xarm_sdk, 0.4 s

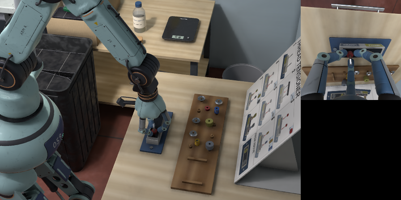R 420 6 50, 6 7 -100, 45 89 9, 20, tips 0 -19 146, 15 8 145, -15 9 146. Base. Camera 718 -1069 1182, -20 71 -67, 97 24 -4
arm.set_servo_cartesian([420.4, 5.9, 49.8, 174.7, 1.3, 153.3])
arm.set_gripper_position(119)
arm.move_thumb(0.0, -19.1, 145.7)
arm.move_index(14.6, 8.5, 145.3)
arm.move_middle(-15.3, 9.1, 146.0)
base.move(0.0, 0.0, 0.0)

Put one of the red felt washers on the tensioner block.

arm.set_servo_cartesian([420.5, 5.9, 55.8, 174.6, 1.2, 153.3])
arm.set_gripper_position(132)
arm.move_thumb(0.0, -20.4, 145.9)
arm.move_index(15.8, 9.0, 145.4)
arm.move_middle(-16.5, 9.7, 146.0)
base.move(-0.1, -0.2, 0.0)
